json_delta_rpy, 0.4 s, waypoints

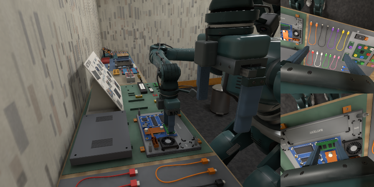R 391 20 41, 0 0 -100, 0 100 0, 48. L 398 325 266, 0 0 -100, 0 100 0, 110. Base. Camera 570 576 407, -12 -92 -37, -99 15 -5

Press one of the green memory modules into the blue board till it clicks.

{"right": {"position": {"x": 0.7, "y": -0.7, "z": -7.0}}, "left": {"position": {"x": -0.1, "y": 0.0, "z": -0.4}}, "base": {"forward": -0.2, "left": -0.2, "turn_left": 0.0}}
